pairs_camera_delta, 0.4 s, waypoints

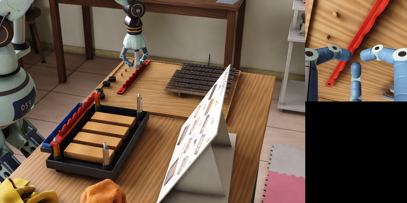R -70 -143 1814, 1 88 48, 95 15 -29, 17, tips 0 -17 132, 14 8 132, -14 8 132. Base. Camera 1585, -1 -87 -48

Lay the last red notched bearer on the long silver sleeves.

position x=+1 y=+34 z=+19 rotation rx=+0.0 ry=+0.4 rz=+0.2 grip=+1 thumb thumb_x=+0 thumb_y=+0 thumb_z=+0 index index_x=+0 index_y=+0 index_z=+0 middle middle_x=+0 middle_y=+0 middle_z=+0
